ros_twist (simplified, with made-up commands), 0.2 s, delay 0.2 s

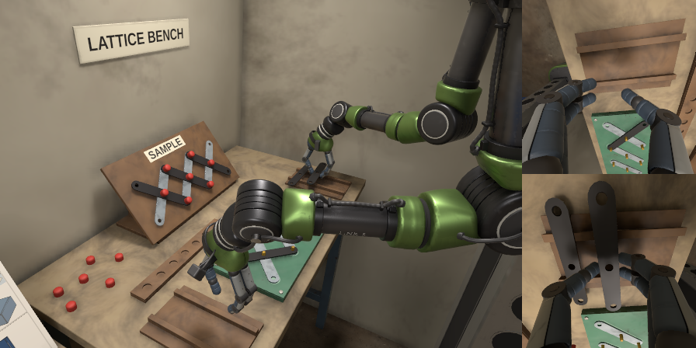R 429 -390 37, -3 -1 -100, -100 -5 3, 24, tips 0 -20 145, 12 20 147, -12 20 147. L 374 303 96, -1 0 -100, 98 -21 -1, 35, tips 0 26 145, 12 -26 147, -12 -26 146. Base. Camera 119 702 613, 39 -79 -47, -88 -46 5

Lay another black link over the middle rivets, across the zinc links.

right_twist: {linear: {x: -0.011, y: 0.181, z: 0.002}, angular: {x: 0.00, y: 0.01, z: 1.19}}
right_gripper: {position: 0.009}
right_thumb: {thumb_x: 0.000, thumb_y: 0.000, thumb_z: 0.000}
right_index: {index_x: 0.000, index_y: 0.000, index_z: 0.000}
right_middle: {middle_x: 0.000, middle_y: 0.000, middle_z: 0.000}
left_twist: {linear: {x: 0.000, y: 0.000, z: 0.000}, angular: {x: 0.00, y: 0.00, z: 0.00}}
left_gripper: {position: 0.035}
left_thumb: {thumb_x: 0.000, thumb_y: 0.000, thumb_z: 0.000}
left_index: {index_x: 0.000, index_y: 0.000, index_z: 0.000}
left_middle: {middle_x: 0.000, middle_y: 0.000, middle_z: 0.000}
cmd_vel: {linear: {x: 0.000, y: 0.000}, angular: {z: 0.00}}
